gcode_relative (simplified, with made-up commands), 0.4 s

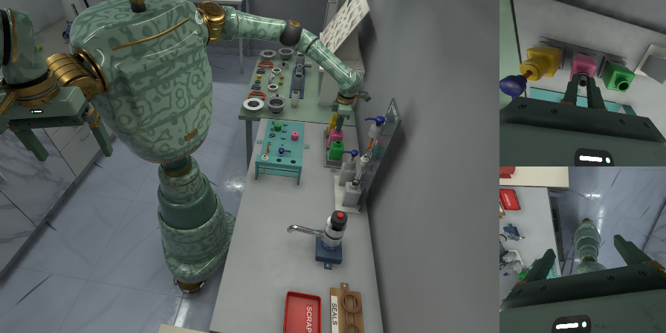R 279 -361 522, 0 0 -100, -72 -69 -1, 110. L 463 523 127, 0 0 -100, 49 -87 0, 17. Base. Camera 782 -453 880, -44 53 -72, 78 63 -1

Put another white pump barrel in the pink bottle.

T2 G91 G1 X-0.3 Y-0.1 Z-0.1 A0.0 B0.0 C0.0 S28.0
